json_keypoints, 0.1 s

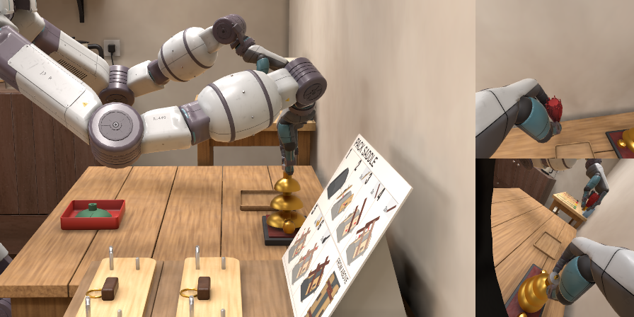R 832 -192 180, 1 -1 -100, 8 100 -1, 14, tips 22 34 153, 23 83 155, 8 55 93. L 859 142 304, 5 -40 -91, -100 -9 -1, 0, tips 22 -44 152, 24 -74 154, 9 -56 78. Base. Camera 491 -1942 590, 12 97 -22, 99 -12 0
{"right": {"points": [831.0, -190.5, 299.8, 830.9, -208.9, 180.0, 833.5, -174.7, 179.6], "thumb": [21.8, 34.3, 153.2], "index": [22.8, 83.5, 154.7], "middle": [8.4, 54.6, 92.6]}, "left": {"points": [853.7, 190.3, 414.1, 849.2, 141.1, 304.2, 869.2, 142.9, 304.4], "thumb": [21.7, -44.4, 152.3], "index": [24.0, -73.8, 153.8], "middle": [8.7, -56.0, 78.5]}, "base": [0.0, 0.0, 0.000]}

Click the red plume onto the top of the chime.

{"right": {"points": [831.9, -190.3, 301.4, 838.9, -205.8, 181.5, 825.9, -176.3, 181.3], "thumb": [21.8, 37.9, 153.2], "index": [22.8, 85.2, 154.7], "middle": [8.0, 54.0, 92.1]}, "left": {"points": [853.8, 190.7, 414.2, 849.3, 141.5, 304.4, 869.2, 143.2, 304.6], "thumb": [25.1, -64.5, 145.2], "index": [27.0, -54.8, 147.0], "middle": [8.7, -56.1, 78.5]}}
